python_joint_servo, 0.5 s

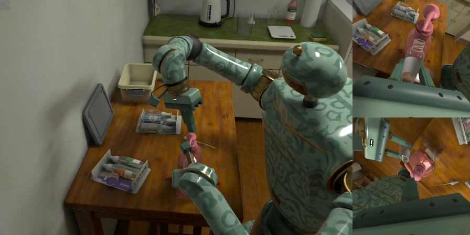R joints 131 35 -86 99 -87 117 -3, 453 -97 1036, -27 26 -93, 52 -78 -36, 0. L joints 93 32 -68 109 -96 76 -51, 477 -21 920, -15 -72 -68, -98 19 1, 37. Torso joints 165. Base. Camera 687 585 1618, -21 -77 -60, -97 25 1
right.servo_j([2.282, 0.607, -1.495, 1.728, -1.519, 2.045, -0.049])
right.gripper.move(0.000)
left.servo_j([1.620, 0.567, -1.190, 1.906, -1.683, 1.335, -0.890])
left.gripper.move(0.037)
torso.move(0.165)
base.move(0.000, 0.000, 0.000)

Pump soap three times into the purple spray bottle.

right.servo_j([2.264, 0.609, -1.492, 1.740, -1.512, 2.031, -0.013])
left.servo_j([1.621, 0.555, -1.192, 1.911, -1.693, 1.326, -0.872])
left.gripper.move(0.032)
